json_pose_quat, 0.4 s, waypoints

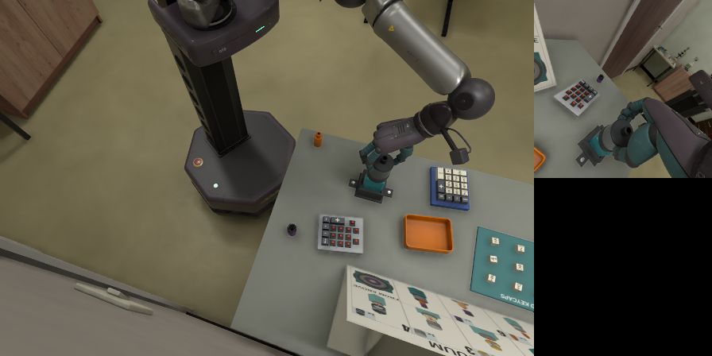R 621 106 150, 1 -1 -100, -60 -80 0, 44, tips 11 18 124, 25 76 125, 7 78 126, -10 43 55, -22 41 51. Base. Camera 803 -312 891, -39 21 -89, 60 80 -7
{"arm": {"position": [0.621, 0.106, 0.150], "rotation": [0.004, 0.948, -0.319, 0.009], "gripper": 0.044, "thumb": [0.011, 0.018, 0.124], "index": [0.025, 0.076, 0.125], "middle": [0.007, 0.078, 0.126], "ring": [-0.010, 0.043, 0.055], "little": [-0.022, 0.041, 0.051]}, "base": [0.000, 0.000, 0.000]}

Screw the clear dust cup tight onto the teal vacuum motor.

{"arm": {"position": [0.621, 0.106, 0.151], "rotation": [0.003, 0.945, -0.327, 0.008], "gripper": 0.029, "thumb": [0.019, 0.034, 0.121], "index": [0.023, 0.070, 0.124], "middle": [0.006, 0.070, 0.124]}}
